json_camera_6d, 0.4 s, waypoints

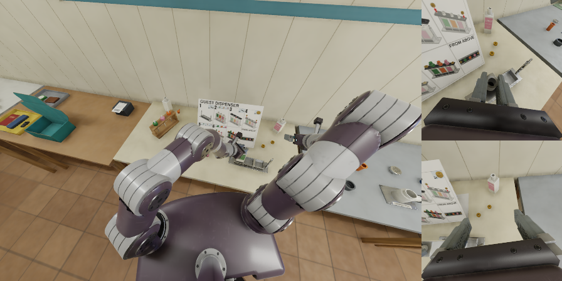R 446 -16 729, 13 -14 98, 99 7 -12, 94. L 193 46 816, 67 0 74, 54 69 -48, 22. Base. Camera 1709, 0 -57 -82
{"right": {"position": [0.446, -0.016, 0.729], "rotation": [0.049, -0.988, -0.147, 0.990, 0.068, -0.125], "gripper": 0.094}, "left": {"position": [0.193, 0.046, 0.816], "rotation": [0.511, -0.723, -0.465, 0.536, 0.691, -0.485], "gripper": 0.022}, "base": [0.000, 0.000, 0.000]}

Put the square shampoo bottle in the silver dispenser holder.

{"right": {"position": [0.446, -0.016, 0.729], "rotation": [0.050, -0.988, -0.147, 0.990, 0.068, -0.125], "gripper": 0.094}, "left": {"position": [0.192, 0.046, 0.819], "rotation": [0.511, -0.723, -0.466, 0.537, 0.691, -0.484], "gripper": 0.001}, "base": [0.000, 0.000, 0.000]}
